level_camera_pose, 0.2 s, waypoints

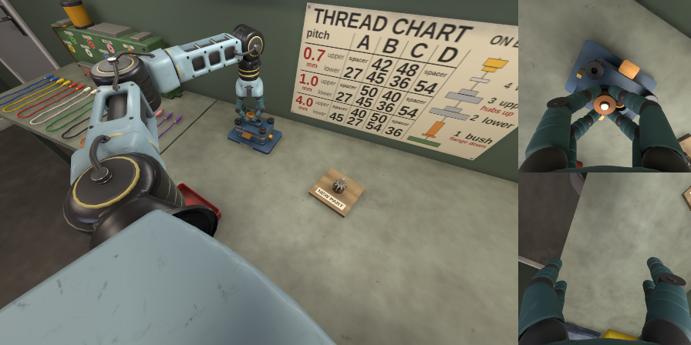R 405 241 -36, -1 100 -1, -3 1 100, 112, tips 19 -66 131, 19 66 131, -19 66 131, -19 -66 131. L -30 413 568, 0 100 0, 100 0 1, 8, tips 19 12 130, 19 -12 131, -19 -11 130, -19 12 130. Base. Head 47 52. Camera 510, 0 79 61, 100 0 0
R601560241499600499497501600112t500500500i500500500m500500500r500500500 L492603392500600500600500501008t500500500i500500500m500500500r500500500 B500500500 E500500

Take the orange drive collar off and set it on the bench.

L493603392500600500600500501000t500489496i500515493m500515493r500485493
